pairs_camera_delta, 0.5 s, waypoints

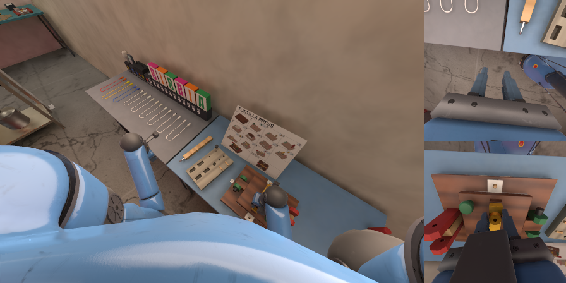R 222 314 682, 1 54 84, -89 -38 25, 32. L -322 77 748, -8 33 94, 69 70 -19, 34. Base. Camera 870, 0 -54 -84

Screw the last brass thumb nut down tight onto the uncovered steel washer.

R: position x=+0 y=+1 z=+2 rotation rx=+0.1 ry=-8.7 rz=-13.6 grip=-32 | L: position x=-1 y=-1 z=+0 | base forward=+0 left=+0 turn_left=+0.0
